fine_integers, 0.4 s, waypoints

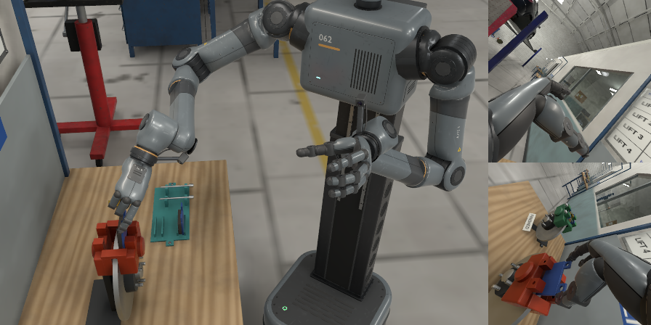R 673 -294 321, 31 -40 -87, 84 53 5, 43, tips 17 6 124, 27 87 125, 6 45 64, -14 43 56. L 559 137 586, 81 -58 4, -55 -79 -27, 96, tips 17 13 122, 29 -106 123, 6 -107 125, -18 -107 121. Camera 1218 428 1121, -66 -45 -60, -56 83 0
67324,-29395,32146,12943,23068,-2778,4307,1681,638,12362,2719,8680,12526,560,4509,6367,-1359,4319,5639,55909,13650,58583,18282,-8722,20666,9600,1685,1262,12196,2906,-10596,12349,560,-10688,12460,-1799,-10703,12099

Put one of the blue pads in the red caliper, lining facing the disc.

67194,-29395,31303,12946,23087,-2792,2852,1828,2168,12288,2616,7151,12441,560,4518,6369,-1351,4329,5642,55864,13687,58597,18279,-8719,20673,9600,1683,1261,12197,2905,-10594,12350,560,-10686,12460,-1800,-10705,12098
